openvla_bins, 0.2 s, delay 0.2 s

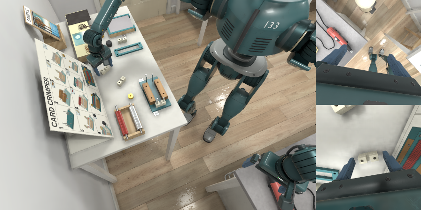R -279 -189 1002, -1 45 89, -67 66 -34, 76. L 328 222 597, -1 46 89, -79 -55 27, 110. Base. Camera 832, 1 -46 -89

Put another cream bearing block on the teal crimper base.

128 128 128 128 128 128 83 128 128 128 128 128 128 255 128 128 128
